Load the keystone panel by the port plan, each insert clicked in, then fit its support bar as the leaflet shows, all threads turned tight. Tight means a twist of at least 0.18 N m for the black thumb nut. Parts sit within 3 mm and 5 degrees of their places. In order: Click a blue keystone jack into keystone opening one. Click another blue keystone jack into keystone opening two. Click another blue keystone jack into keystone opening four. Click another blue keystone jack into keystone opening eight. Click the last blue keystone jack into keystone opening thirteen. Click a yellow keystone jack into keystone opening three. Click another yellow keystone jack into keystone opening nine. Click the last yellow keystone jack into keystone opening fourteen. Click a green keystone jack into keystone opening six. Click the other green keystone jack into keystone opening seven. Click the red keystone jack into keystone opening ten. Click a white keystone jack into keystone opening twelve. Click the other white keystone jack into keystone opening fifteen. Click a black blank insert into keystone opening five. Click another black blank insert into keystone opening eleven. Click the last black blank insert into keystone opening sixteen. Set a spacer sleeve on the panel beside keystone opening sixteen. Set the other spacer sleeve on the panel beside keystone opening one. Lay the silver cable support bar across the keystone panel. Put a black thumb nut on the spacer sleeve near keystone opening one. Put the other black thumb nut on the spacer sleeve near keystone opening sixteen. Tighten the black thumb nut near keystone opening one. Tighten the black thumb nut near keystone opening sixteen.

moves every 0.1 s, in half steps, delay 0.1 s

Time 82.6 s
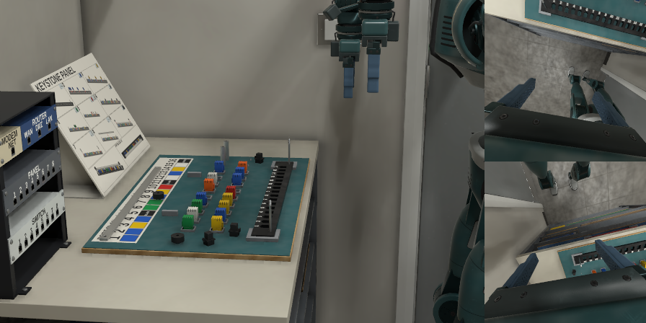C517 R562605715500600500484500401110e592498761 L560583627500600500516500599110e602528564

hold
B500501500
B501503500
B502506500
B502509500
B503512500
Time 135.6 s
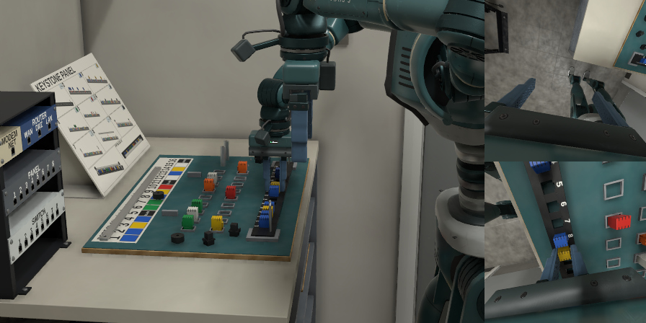C517 R514648664499600500401499514021e560556710 L517583520500600500514500599110e560528458

R501504502
R501502502
hold
hold
hold
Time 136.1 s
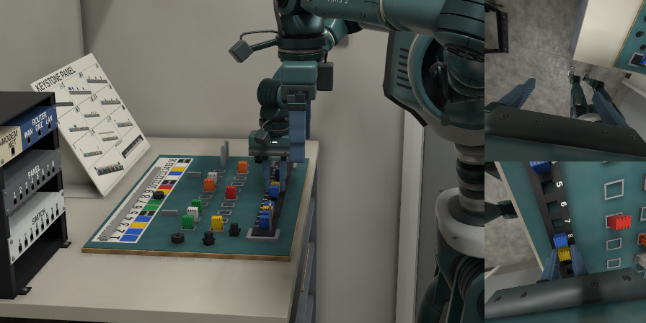C517 R514648664499600500401499514021e560556710 L517583520500600500514500599110e560528458

R501502502499500498513
hold
hold
hold
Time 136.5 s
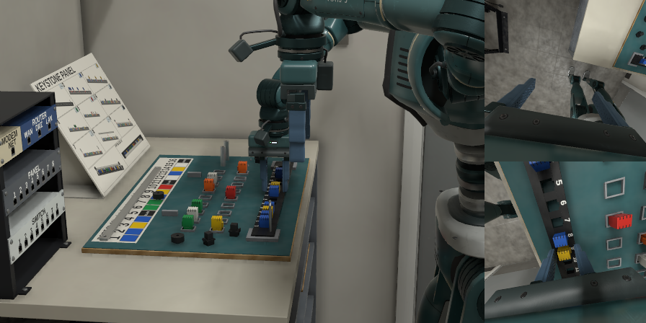C517 R514648664500600500401500514034e560556710 L517583520500600500514500599110e560528458

R499494498
R499460498
R496428493
R475434462e477470486
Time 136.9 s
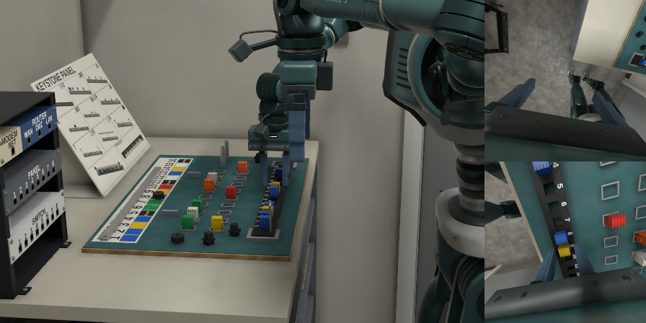C517 R513640664500600500401500514034e562553711 L517583520500600500514500599110e560528458

R456460426e430476459
R441488406e407490439
R436510399e404506428
R436520397e409516420
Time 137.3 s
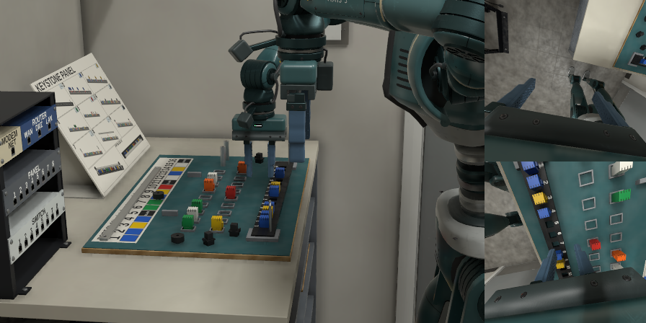C517 R502636645500600500401500514034e545551699 L517583520500600500514500599110e560528458

R438522396e418522413
R438522396e426524406
R436518399e436520405
R445514413
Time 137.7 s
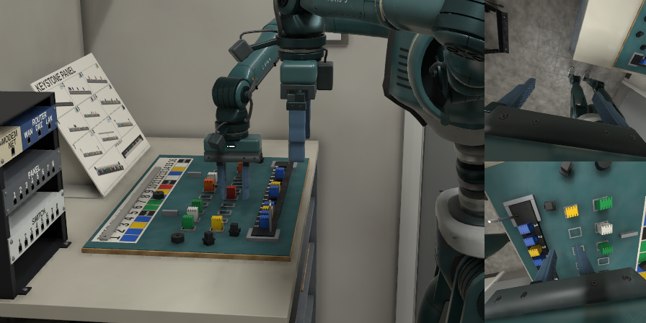C517 R489640622501600500401501514034e528555678 L517583520500600500514500599110e560528458

R458508434
R476502466
R493500490
R500500500
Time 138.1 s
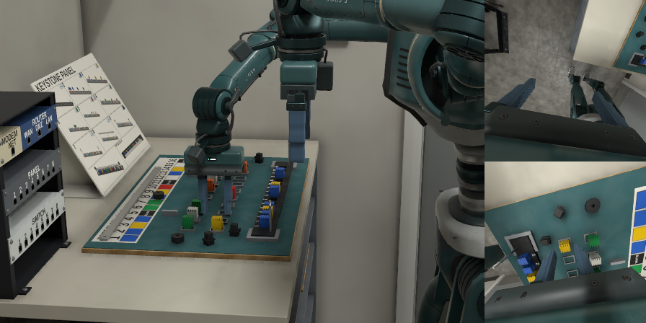C517 R483641613501600500401501514034e524558669 L517583520500600500514500599110e560528458

hold
R500504500500500500495
R503514501
R504526501499500503500
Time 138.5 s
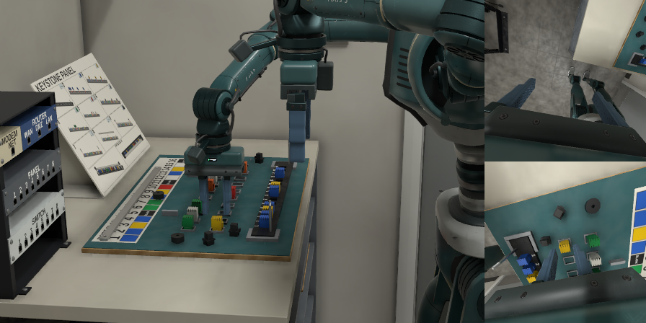C517 R483643613500600500401500514029e524558669 L517583520500600500514500599110e560528458

R503530501
R500528500500500500500
R500518500
hold
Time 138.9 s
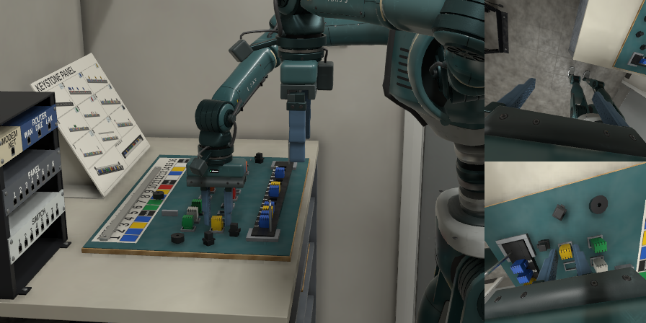C517 R484648613500600499401500514029e524561668 L517583520500600500514500599110e560528458

hold
hold
R500500500500500500471
hold
hold
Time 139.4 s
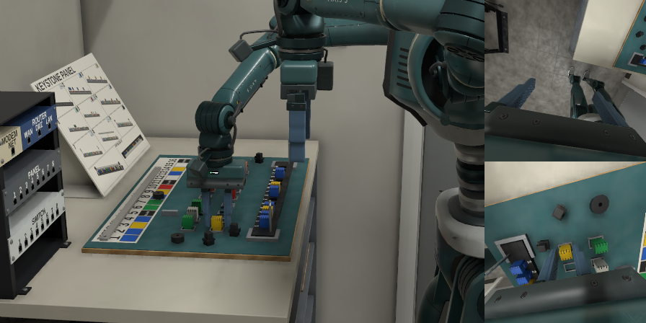C517 R484648613500600499401500514022e524562669 L517583520500600500514500599110e560528458

hold
R500488500
R500466500
R505452517500514500500
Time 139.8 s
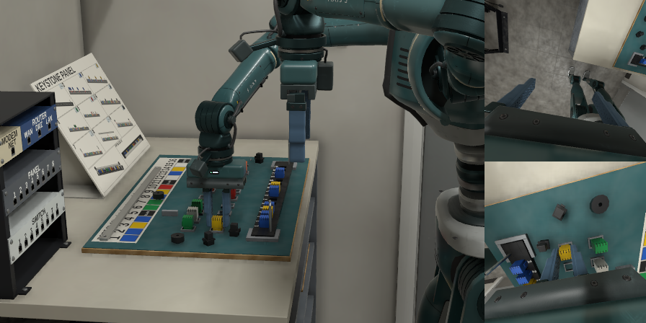C517 R484646613500600499401500514021e524560669 L517583520500600500514500599110e560528458

R520452550500538500500
R533458578500564500500
R538466587499586498500
R538472587499598498500e550470572
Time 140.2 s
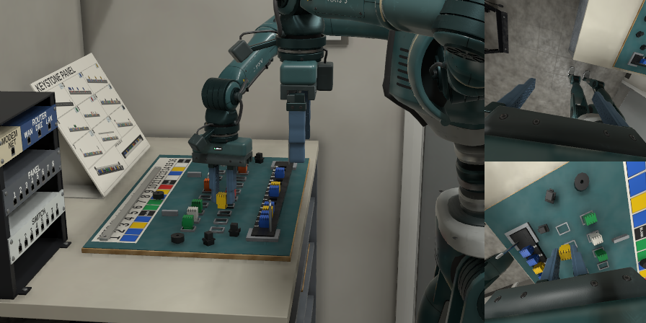C517 R488636625499600499412499547021e532553684 L517583520500600500514500599110e560528458

R538474587501602497500
R539476588501602497500
R539480590500602500500
R539482590500602500500
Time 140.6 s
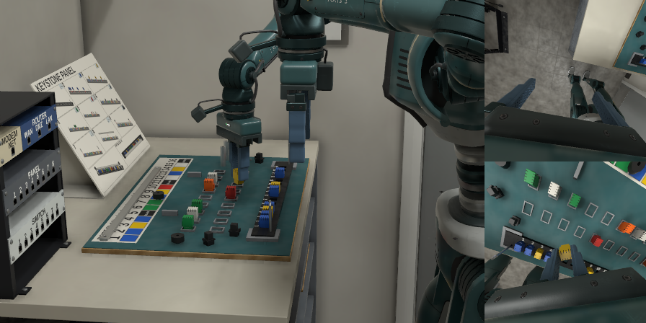C517 R497631644499600500468500595021e545548699 L517583520500600500514500599110e560529458

R539484590499602498500
R537486589501602497500e574494548
R539490588502602499500e579496544
R539492590502602499500e579504538
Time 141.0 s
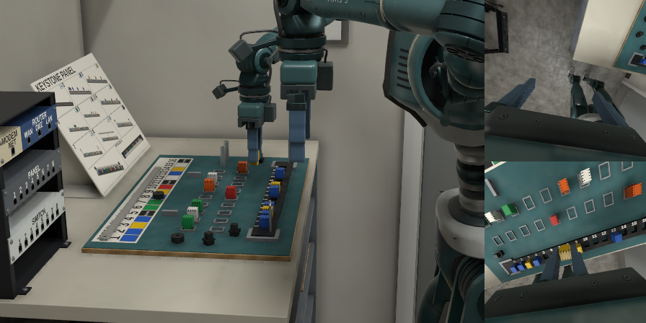C517 R505627664499600500543501590021e562548710 L517583520500600500514500599110e560528458

R539498590500602500500e582512535
R537506589500602500500e576514526
R537516589500602500500
R534534580499592498500
